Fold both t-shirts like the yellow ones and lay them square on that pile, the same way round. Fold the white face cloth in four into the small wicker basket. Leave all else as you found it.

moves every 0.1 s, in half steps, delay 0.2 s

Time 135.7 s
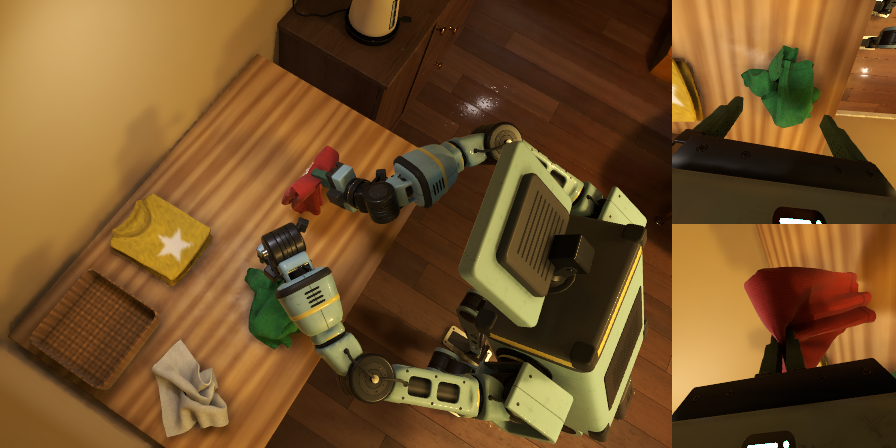C568 R518797397435553555540585466007e620765407 L500810336500600500576500436108e544777277

R474500528500498500500
R446500557500496500500
R439502566498494498500
R444504559498492498500
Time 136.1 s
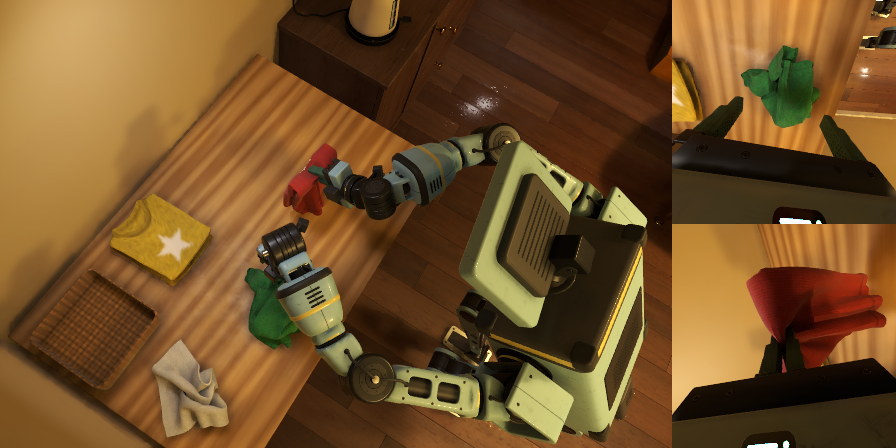C568 R514797401435553554541585466007e620766407 L500809336500600500577500436108e544777277

R451502554500494500500
R456502549500494500500
R469502535500494500500
R484502517
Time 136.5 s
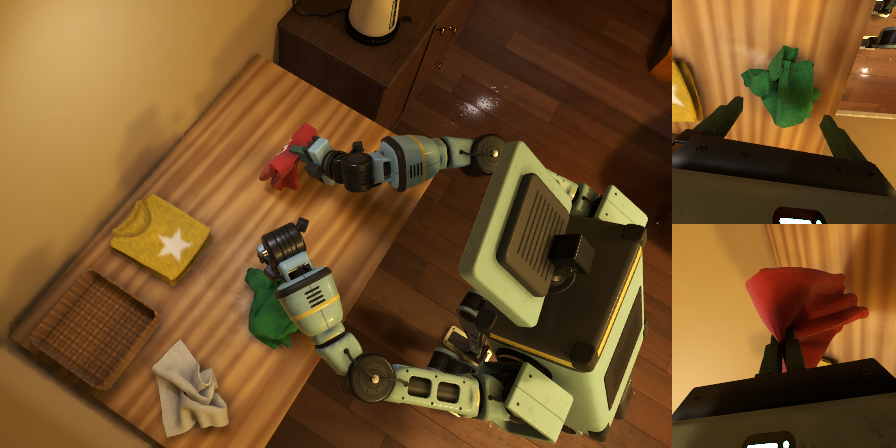C568 R503798414434555551544584467007e615773403 L500809336500600500577500436108e544777277

hold
hold
hold
hold
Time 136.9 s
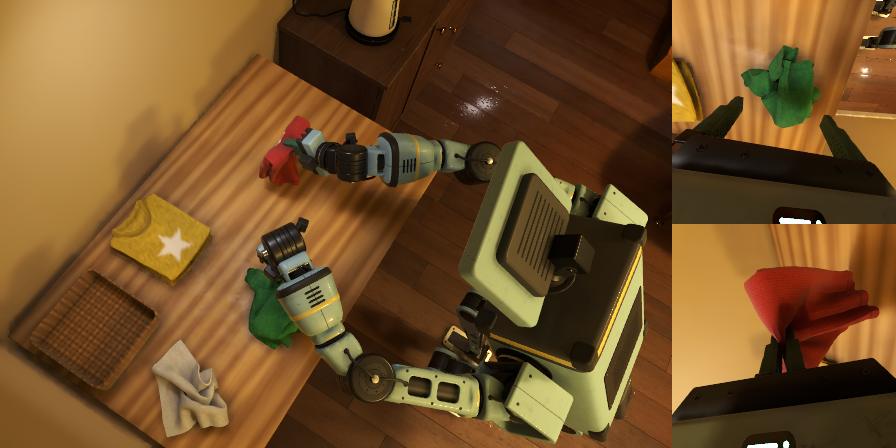C568 R500798418433555549545583468007e613776400 L500809336500600500576500436108e544777277

hold
hold
hold
hold
